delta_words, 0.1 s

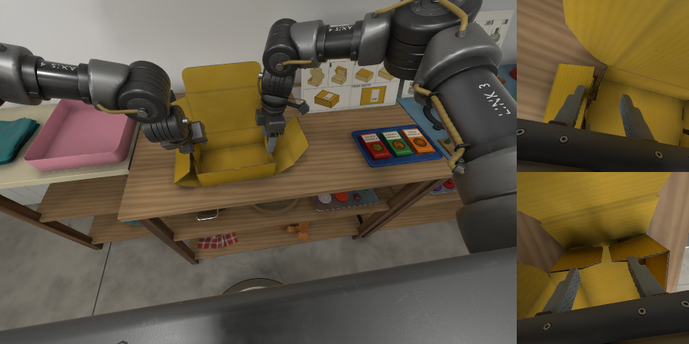R 29 484 464, -9 100 -1, 21 1 -98, 67. L -198 471 441, -2 84 53, 97 -10 21, 50. Base. Head -8 55. Camera 569, 0 82 57, 100 0 0

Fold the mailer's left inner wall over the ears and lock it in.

R right 1 down 4 tipaway 0 open 1 L left 1 up 30 near 13 tipnear 1 close 1 B500500500
